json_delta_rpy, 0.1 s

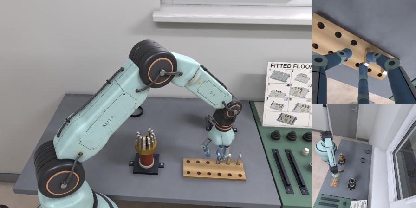R 270 -487 928, 0 0 -100, -1 -100 0, 25, tips 0 -34 147, 13 5 149, -13 5 149. Base. Camera -472 -295 1755, 78 5 -62, 6 -100 -1

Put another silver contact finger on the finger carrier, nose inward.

{"arm": {"grip": 0.07}}
